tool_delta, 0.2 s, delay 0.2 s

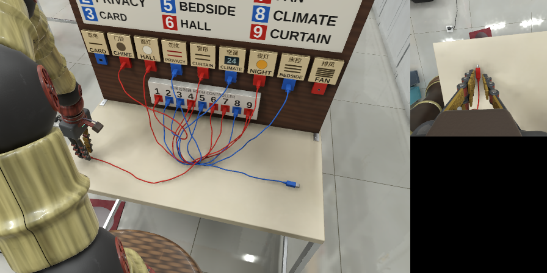R -425 783 636, -12 99 3, 29 0 96, 20. Camera 820, -1 74 67, 100 1 0

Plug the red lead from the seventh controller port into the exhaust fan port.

R497499515500500500500
